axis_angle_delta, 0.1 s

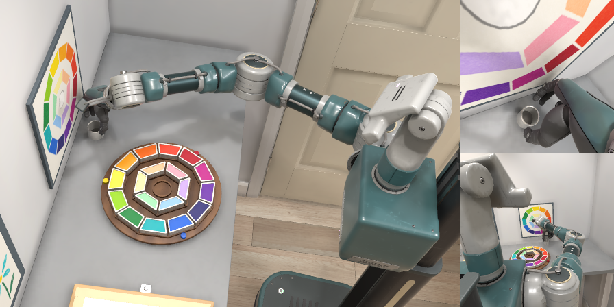R 751 -157 54, 10 11 -99, 72 -70 -1, 53, tips 15 13 124, 24 81 125, 7 81 125, -10 40 66, -21 39 59. Base. Camera 359 693 1181, 2 -60 -80, -98 -19 11

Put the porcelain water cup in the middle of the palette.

position: 0.2 0.1 -1.4; rotation: -0.17 -0.98 0.09 0.1; gripper: 4.5; thumb: 0.0 0.3 0.0; index: 0.0 -0.5 0.0; middle: 0.0 -0.3 0.0; ring: 0.0 0.0 0.0; little: 0.0 0.0 0.0
base: 0.0 0.0 0.0
